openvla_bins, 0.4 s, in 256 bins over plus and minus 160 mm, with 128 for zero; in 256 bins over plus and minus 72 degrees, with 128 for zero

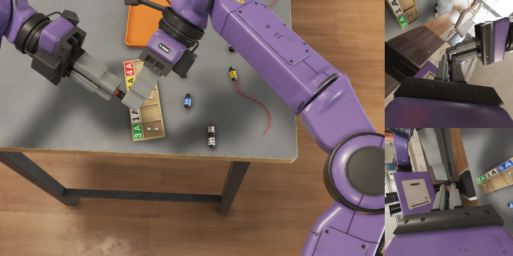R -93 -47 675, -55 76 34, 12 -32 94, 11. L -133 -66 674, 81 57 10, 44 -49 -75, 11. Camera 769, 0 -36 -93

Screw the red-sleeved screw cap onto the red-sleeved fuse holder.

128 128 130 99 107 125 0 128 128 129 194 174 136 0
